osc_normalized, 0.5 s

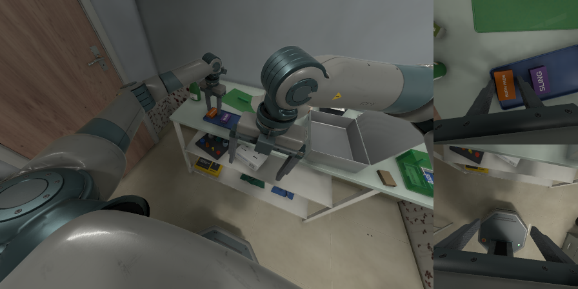R 362 17 900, 0 0 -100, 0 -100 0, 128. L 733 320 737, 5 -1 -100, -18 -98 0, 56. Base. Camera 125 32 1267, 57 25 -78, 41 -91 0

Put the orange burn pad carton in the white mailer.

[0.000, 0.000, 0.000, 0.000, 0.000, 0.000, -1.00, 0.001, -0.001, -0.007, 0.000, 0.000, 0.000, 0.15, 0.000, 0.000, 0.000]
